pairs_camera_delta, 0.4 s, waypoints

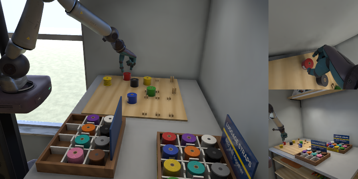R -42 -119 1194, -2 91 41, 76 -25 60, 30, tips 15 16 124, 15 78 126, 6 44 74, -10 40 66, -21 39 59. Base. Camera 455, 2 -91 -41

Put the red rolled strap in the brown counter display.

position x=+0 y=+1 z=-2 rotation rx=+0.1 ry=+0.0 rz=+0.0 grip=-1 thumb thumb_x=+0 thumb_y=+0 thumb_z=+0 index index_x=+0 index_y=-1 index_z=+0 middle middle_x=+0 middle_y=+0 middle_z=+0 ring ring_x=+0 ring_y=+0 ring_z=+0 little little_x=+0 little_y=+0 little_z=+0
